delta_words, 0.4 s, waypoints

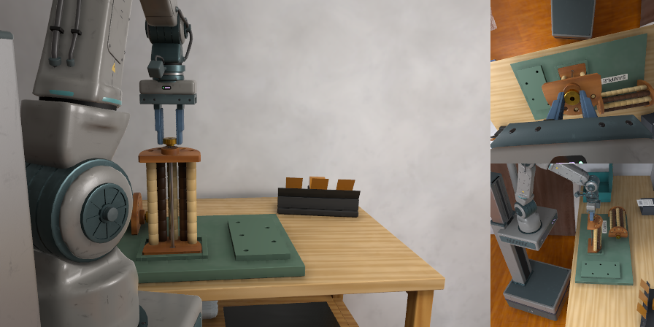R -157 146 907, 0 100 1, -100 0 0, 28. Base. Camera 431, 0 21 98, 100 -1 0

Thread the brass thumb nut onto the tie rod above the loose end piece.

R left 1 down 1 cw 53 tipleft 1 close 28 B500500500
